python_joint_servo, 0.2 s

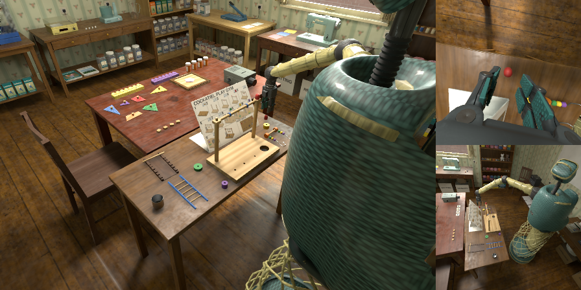R joints 88 58 56 62 -73 -59 -84, 782 -690 88, 0 0 -100, -99 12 0, 43. Torso joints 803. Base. Camera -87 604 977, 56 -55 -62, -70 -72 0
arm.servo_j([1.540, 1.020, 0.979, 1.088, -1.268, -1.027, -1.468])
arm.gripper.move(0.043)
torso.move(0.803)
base.move(0.000, 0.000, 0.000)

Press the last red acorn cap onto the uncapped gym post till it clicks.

arm.servo_j([1.523, 1.014, 0.979, 1.077, -1.260, -1.002, -1.474])
